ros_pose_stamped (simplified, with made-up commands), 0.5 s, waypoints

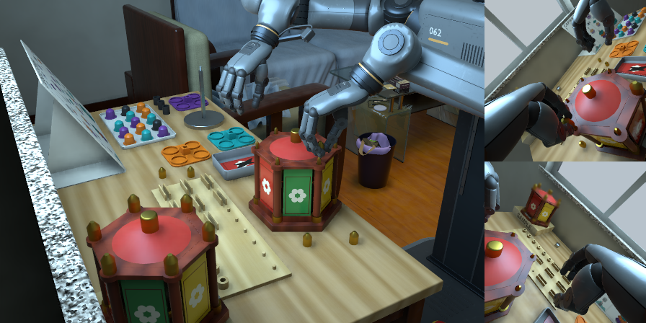R 611 -140 207, 9 2 -100, 97 21 9, 35, tips 16 21 123, 26 73 125, 6 73 125, -15 73 121. L 575 76 190, 9 -1 -100, -89 45 -8, 6, tips 16 -35 123, 25 -59 125, 6 -56 125, -13 -52 121. Base. Camera 1121 754 627, -42 -77 -48, -87 50 -3
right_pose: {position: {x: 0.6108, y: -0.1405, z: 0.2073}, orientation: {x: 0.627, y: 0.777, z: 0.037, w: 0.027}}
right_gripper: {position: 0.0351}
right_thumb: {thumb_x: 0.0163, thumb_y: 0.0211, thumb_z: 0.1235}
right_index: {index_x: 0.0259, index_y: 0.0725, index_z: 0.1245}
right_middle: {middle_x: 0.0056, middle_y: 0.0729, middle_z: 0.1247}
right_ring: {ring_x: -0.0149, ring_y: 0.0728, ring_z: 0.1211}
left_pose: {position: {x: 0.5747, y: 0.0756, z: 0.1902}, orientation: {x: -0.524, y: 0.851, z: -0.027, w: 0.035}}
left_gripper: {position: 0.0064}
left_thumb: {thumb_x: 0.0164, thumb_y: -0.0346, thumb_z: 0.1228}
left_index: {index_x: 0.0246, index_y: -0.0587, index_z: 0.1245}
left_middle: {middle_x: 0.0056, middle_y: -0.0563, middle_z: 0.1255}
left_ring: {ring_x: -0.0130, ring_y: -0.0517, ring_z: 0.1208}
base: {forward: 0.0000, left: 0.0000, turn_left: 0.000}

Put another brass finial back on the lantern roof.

right_pose: {position: {x: 0.7023, y: -0.2194, z: 0.2053}, orientation: {x: 0.688, y: 0.724, z: 0.032, w: 0.032}}
right_gripper: {position: 0.0354}
right_thumb: {thumb_x: 0.0165, thumb_y: 0.0219, thumb_z: 0.1235}
right_index: {index_x: 0.0259, index_y: 0.0728, index_z: 0.1245}
right_middle: {middle_x: 0.0056, middle_y: 0.0734, middle_z: 0.1248}
right_ring: {ring_x: -0.0151, ring_y: 0.0725, ring_z: 0.1210}
left_pose: {position: {x: 0.5747, y: 0.0752, z: 0.1901}, orientation: {x: -0.523, y: 0.851, z: -0.026, w: 0.035}}
left_gripper: {position: 0.0000}
left_thumb: {thumb_x: 0.0204, thumb_y: -0.0582, thumb_z: 0.1137}
left_index: {index_x: 0.0236, index_y: -0.0435, index_z: 0.1181}
left_middle: {middle_x: 0.0056, middle_y: -0.0451, middle_z: 0.1202}
left_ring: {ring_x: -0.0126, ring_y: -0.0523, ring_z: 0.1208}
